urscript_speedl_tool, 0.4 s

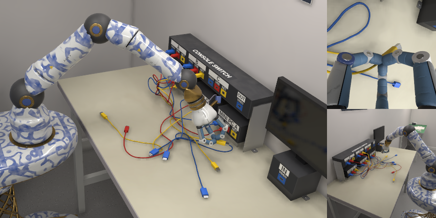R 244 829 1120, 51 85 -14, 18 -27 -95, 1, tips 0 -6 133, 8 5 129, -9 7 133. Base. Camera 909, 4 53 84, 100 -7 0

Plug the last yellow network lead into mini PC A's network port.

speedl(in_tool([-0.017, -0.066, -0.027, 0.58, 0.43, -1.11]), a=5)
rq_move(255)
set_thumb([0.000, 0.003, -0.002])
set_index([-0.004, -0.001, -0.003])
set_middle([0.003, -0.001, -0.003])
set_base([0.000, 0.000, 0.000])
